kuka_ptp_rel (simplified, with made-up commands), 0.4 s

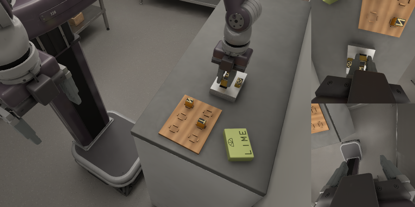R joints 20 16 20 129 0 15 -20, 314 -281 237, 0 0 -100, 0 -100 0, 94. L joints -6 64 21 66 -1 29 -82, 529 137 61, 1 1 -100, -100 -2 -1, 21. Torso joints 910. Camera 620 -372 577, -36 49 -79, 85 53 -5

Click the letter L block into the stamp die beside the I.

L: PTP_REL {A1 0.03, A2 1.78, A3 -0.15, A4 -1.31, A5 -0.01, A6 -0.32, A7 -0.01}
L: GRIP(0.1)
